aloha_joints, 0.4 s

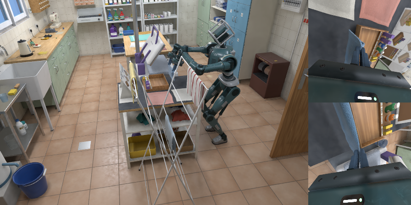R joints 81 38 -61 100 -115 101 144, 546 -182 196, 41 -1 -91, 91 -1 41, 6. L joints 88 13 -72 88 63 -99 -22, 543 12 198, 43 0 -90, 90 -1 43, 4. Torso joints 323. Base. Camera 1034 2109 1134, -11 -84 -52, -99 15 -4
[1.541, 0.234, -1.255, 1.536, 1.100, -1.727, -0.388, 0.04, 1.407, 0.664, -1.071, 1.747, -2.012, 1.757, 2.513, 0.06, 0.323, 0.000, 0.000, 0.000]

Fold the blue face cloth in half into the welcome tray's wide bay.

[1.554, 0.210, -1.295, 1.402, 1.010, -1.596, -0.469, 0.00, 1.414, 0.613, -1.101, 1.612, -2.125, 1.633, 2.425, 0.01, 0.324, 0.000, 0.000, 0.000]
